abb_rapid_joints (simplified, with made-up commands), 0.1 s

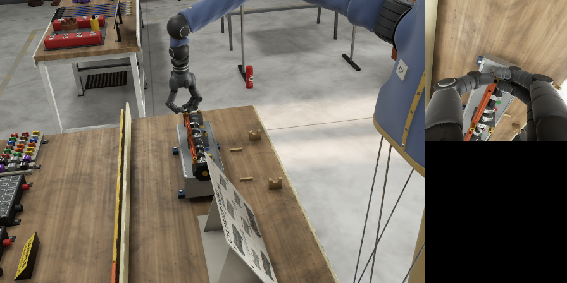R joints 110 63 -128 89 -70 9 -82, 742 -629 175, 0 0 -100, -95 -30 0, 1, tips 0 -15 159, 15 5 157, -15 13 161. Torso joints 813. Base. Camera 873 1090 1081, -12 -84 -52, -98 17 -5
MoveAbsJ [110.5,62.8,-128.5,89.2,-70.1,8.8,-82.3], v10, fine, tool0;
g_MoveTo 1.2;
Set_thumb [0.0,-14.8,159.2];
Set_index [15.2,5.0,157.2];
Set_middle [-15.2,12.9,161.0];
Set_torso [813.1];
Set_base [0.0,0.0,0.0];

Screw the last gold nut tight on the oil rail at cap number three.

MoveAbsJ [107.8,63.8,-124.5,89.1,-71.8,7.5,-59.0], v200, fine, tool0;
g_MoveTo 0.1;
Set_thumb [0.0,-7.5,154.7];
Set_index [15.2,4.7,157.3];
Set_middle [-15.2,4.1,156.7];
Set_torso [815.8];
